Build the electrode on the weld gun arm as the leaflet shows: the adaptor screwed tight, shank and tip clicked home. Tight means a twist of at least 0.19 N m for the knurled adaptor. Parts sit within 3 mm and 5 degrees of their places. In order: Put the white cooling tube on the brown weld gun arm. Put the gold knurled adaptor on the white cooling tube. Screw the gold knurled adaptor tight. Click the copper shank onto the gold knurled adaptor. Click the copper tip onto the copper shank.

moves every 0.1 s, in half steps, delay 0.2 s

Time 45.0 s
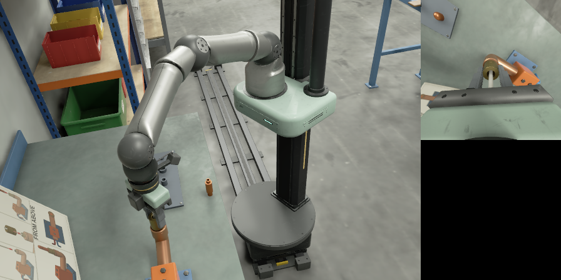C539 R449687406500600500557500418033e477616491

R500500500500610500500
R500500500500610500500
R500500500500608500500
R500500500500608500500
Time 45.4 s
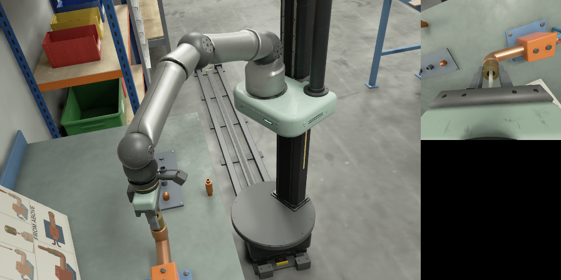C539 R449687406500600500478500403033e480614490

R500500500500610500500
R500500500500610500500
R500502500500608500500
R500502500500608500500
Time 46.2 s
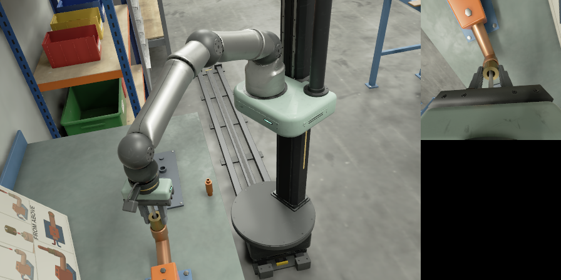C539 R449687406500600500405500532033e486612487

R500502500500608500500
R500502500500608500500
R500502500500610500500
R500502500500610500500
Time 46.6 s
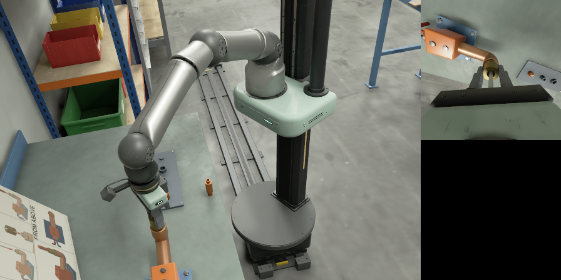C539 R449687406500600500460500592033e489611485

R500502500500608500500
R500502500500608500500
R500502500500610500500
R500502500500610500500
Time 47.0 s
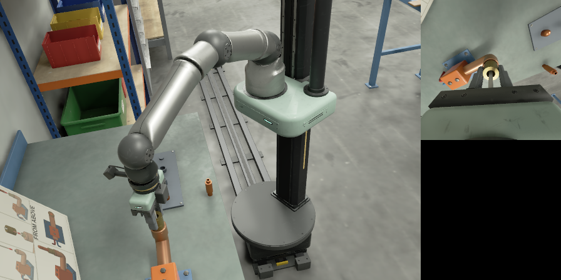C539 R449687406500600500550500586033e492611484

R500502500500608500500
R500502500500608500500
R500502500500610500500
R500502500500602500500
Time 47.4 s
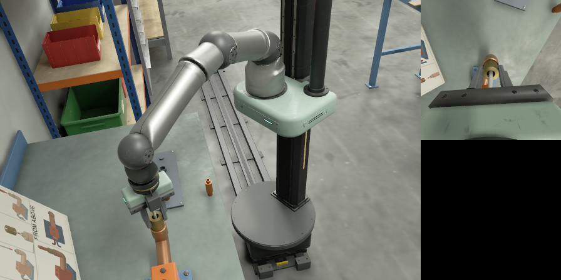C539 R449688406500600500595500531033e495612482

R500502500500562500500
R500502500500522500500
hold
hold
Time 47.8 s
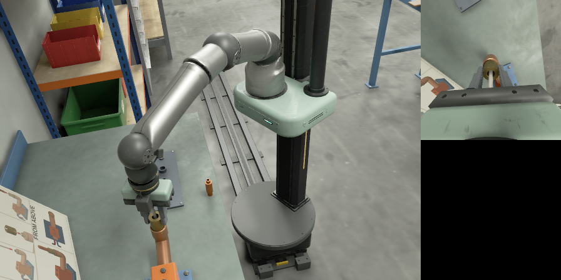C539 R449688406500600500598500482033e497612481

R500502500500498500511
hold
hold
R500498500500500500500
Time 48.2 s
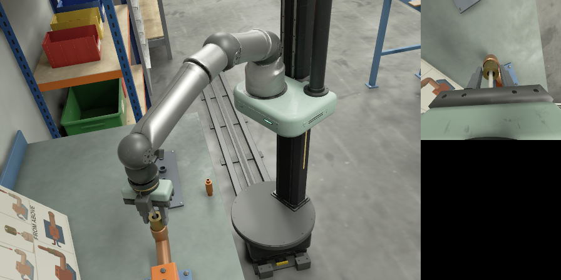C539 R449688406500600500598500482044e497612481

R500498500500494500500
R498498499500458500500
R498500499500420500500
R499500502500404500500
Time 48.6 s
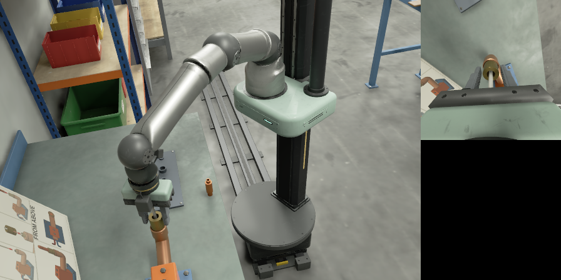C539 R449688406500600500600500496044e497612481

R499500502500402500500
R500500500500402500500
R500500500500402500500
R500498500500402500500
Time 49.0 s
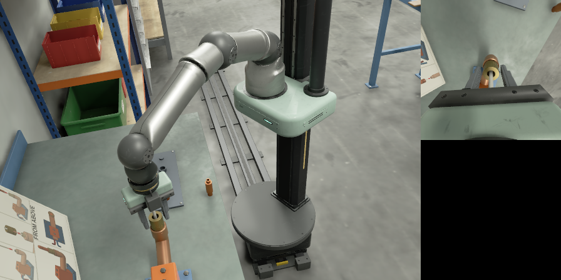C539 R449688406500600500570500571044e494612482

R500500500500402500500
R500500500500402500500
R500500500500402500500
R500500500500400500500
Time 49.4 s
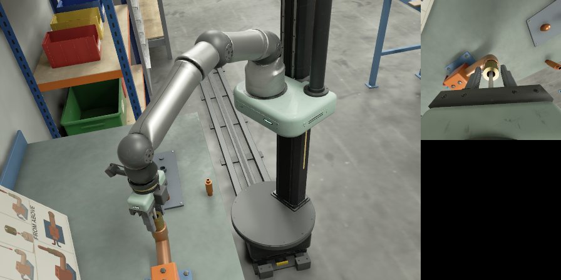C539 R449688406500600500502500600044e491611484

R500500500501402498500
R500500500501402498500
R500502500500402500500
R500500500500402500500
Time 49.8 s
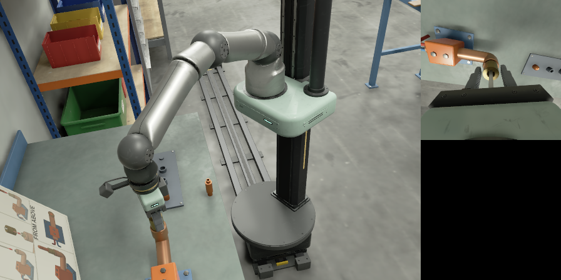C539 R449688406500600500440500580044e488612485

R500500500500402500500
R500500500500402500500
R500500500500408500500
R500500500500444500500
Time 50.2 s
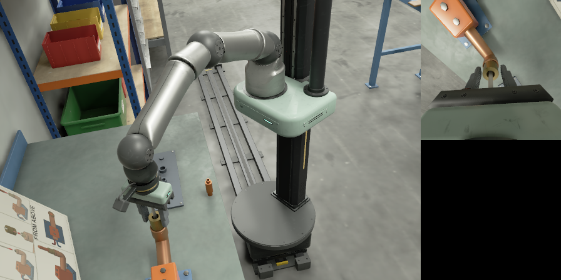C539 R449688406500600500402500518044e486613487

R500500500500482500500
hold
R500500500500500500500
hold
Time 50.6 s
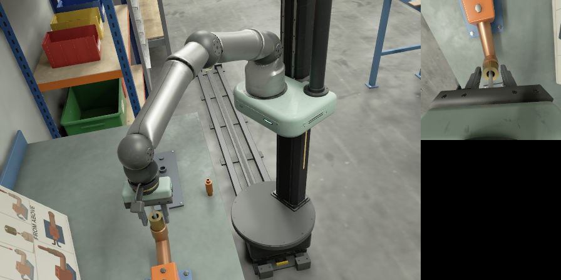C539 R449688406500600500400500493044e485613487

R500500500500500500460
R500500500500500500460
R500500500500500500462
hold
R500500500500506500500
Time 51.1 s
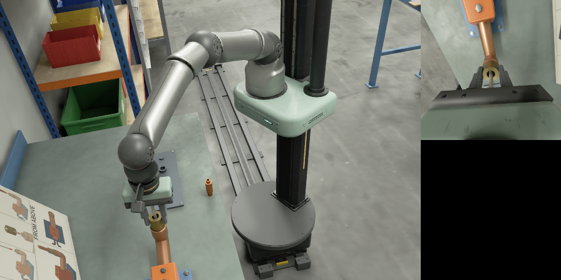C539 R449688406500600500400500492033e485613487

R500500500500540500500
R500500500500576500500e503500500
R500500500500590500500
R500500500500592500500
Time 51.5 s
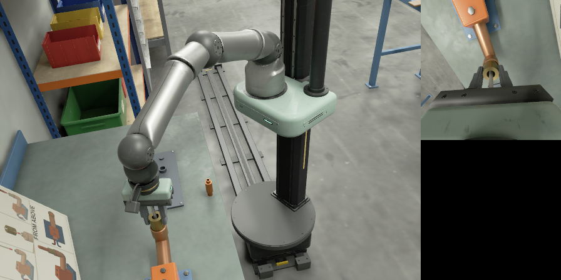C539 R449688406500600500402500522033e485613487

R500500500500594500500
R500500500500594500500
R500500500500594500500
R500500500500592500500
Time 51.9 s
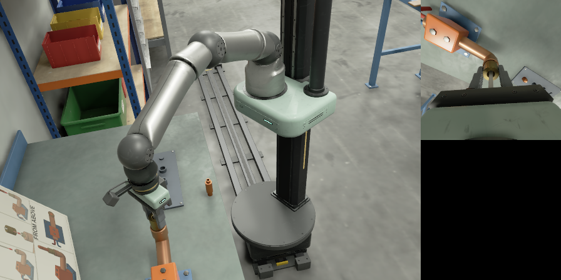C539 R449688406500600500441500581033e488612486

R500500500500592500500
R500500500500594500500
R500500500500594500500
R500500500500588500500
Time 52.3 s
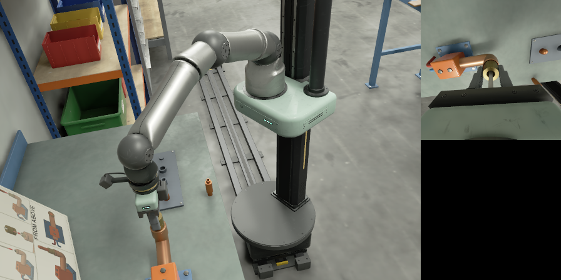C539 R449688406500600500507500600033e491612484

R500500500500556500500
R500500500500522500500
hold
hold
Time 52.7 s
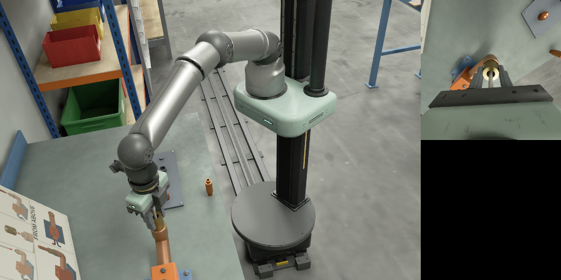C539 R449688406500600500548500588033e492612483

R500500500500514500500
R500500500500526500500
R500500500500520500500
hold
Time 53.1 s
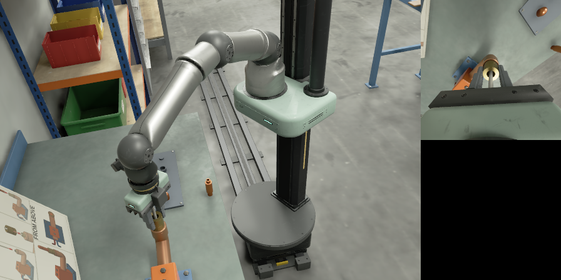C539 R449688406500600500556500583033e493612483

hold
R500500500500506500511
hold
hold
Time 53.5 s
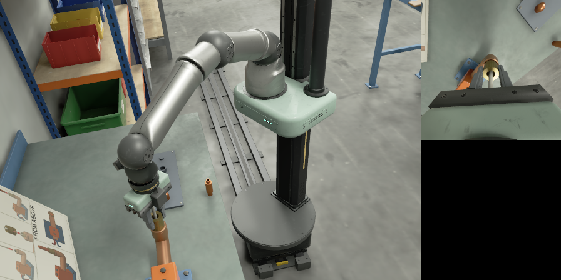C539 R449688406500600500557500582043e493612483

hold
R500496500
R500480500
R500458500502498501500
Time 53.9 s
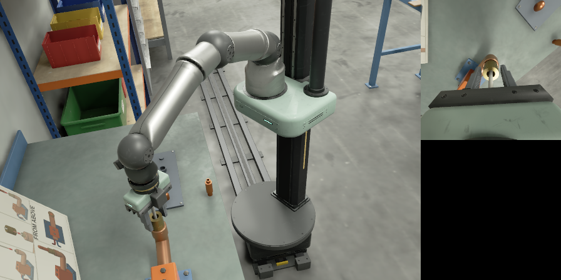C539 R449687406500600500559500581043e493612483

R499438502503488503500
R497426500503478505500
R499424504505470507500
R504432508504466508500
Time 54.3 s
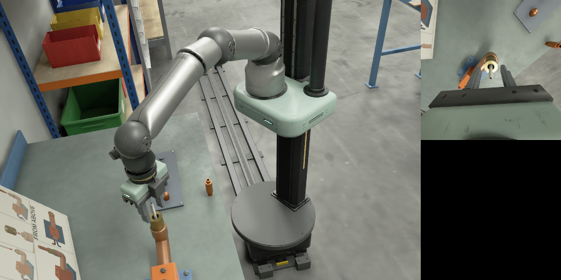C539 R448675406498600501552500586043e494609484

R510452522504466508500
R521476541504466508500
R529496556502466510500
R535508564502466510500
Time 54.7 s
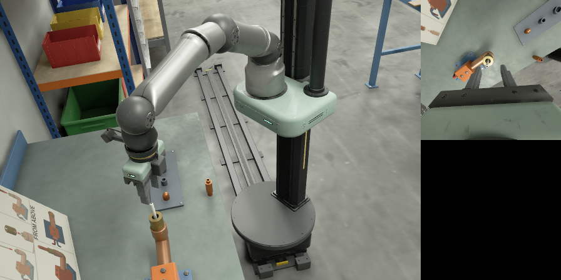C539 R451664411491600502528500596043e499598489

R539514569502464510500
R539514569502464510500
R538514566501466508500
R537516565501466508500
